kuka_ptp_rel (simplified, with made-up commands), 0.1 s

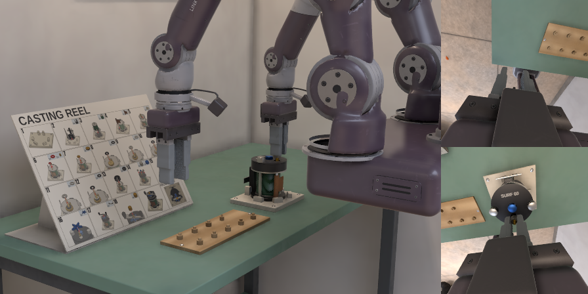R joints 9 23 33 93 0 31 -10, 439 -251 988, -1 0 -100, 2 -100 0, 13. L joints 12 6 33 111 0 30 -12, 362 251 1038, 0 0 -100, -1 -100 0, 32. Torso joints 797. Base. Camera -401 1183 1348, 57 -80 -21, -81 -58 1

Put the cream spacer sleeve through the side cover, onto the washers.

R: PTP_REL {A1 0.01, A2 0.32, A3 0.17, A4 -0.12, A5 0.00, A6 -0.37, A7 -0.01}
R: GRIP(8.7)
